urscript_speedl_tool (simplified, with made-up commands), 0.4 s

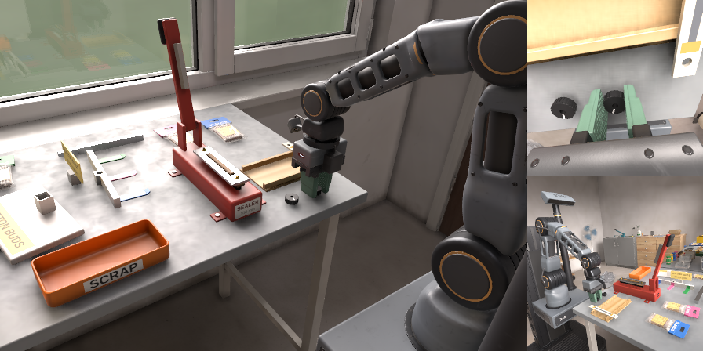R 129 486 751, 0 100 -1, 80 0 61, 23. Camera 504, 3 53 85, 100 -5 0

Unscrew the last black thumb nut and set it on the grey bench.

speedl(in_tool([-0.001, 0.000, -0.001, 0.00, 0.00, 0.00]), a=5)
rq_move(149)
